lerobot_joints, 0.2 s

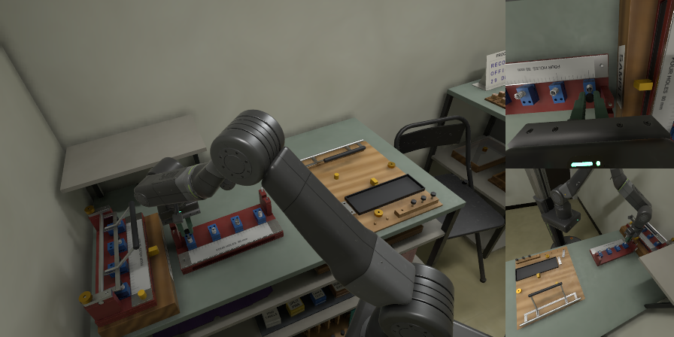R joints -6 54 62 0 64 42, 686 0 108, 0 1 -100, 59 81 0, 14. Torso joints 485. Base. Camera 107 386 851, 47 -62 -63, -84 -54 -10
{"j1.pos": -5.8, "j2.pos": 54.4, "j3.pos": 61.8, "j4.pos": 0.4, "j5.pos": 63.6, "j6.pos": 41.8, "grip.pos": 13, "t1.pos": 485.3, "forward.pos": 0.0, "left.pos": 0.0, "turn_left.pos": 0.0}

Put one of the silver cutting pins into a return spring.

{"j1.pos": -5.9, "j2.pos": 54.5, "j3.pos": 62.2, "j4.pos": 0.0, "j5.pos": 63.4, "j6.pos": 42.0, "grip.pos": 0, "t1.pos": 485.1, "forward.pos": 0.0, "left.pos": 0.1, "turn_left.pos": 0.0}
